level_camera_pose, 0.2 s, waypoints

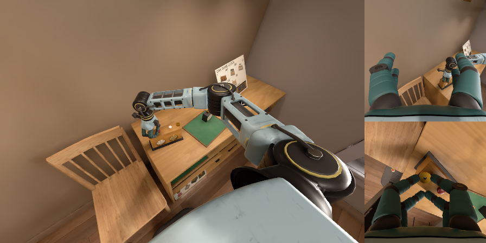R -160 542 390, 0 100 0, 37 0 93, 18, tips 19 -17 131, 19 17 131, -19 5 127, -19 -8 128. L -375 112 132, 7 14 99, 100 1 -7, 112, tips 19 66 131, 19 -66 131, -19 -66 131, -19 66 131. Base. Head -33 48. Camera 673, 0 75 66, 100 0 0
R460635347500600500537500593018t500500500i500500500m500500500r500500500 L406528283507514599600501493112t500500500i500500500m500500500r500500500 B500500500 E500500

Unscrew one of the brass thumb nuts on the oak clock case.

R459635346500600500564500577020t500498500i500502500m500502500r500498500
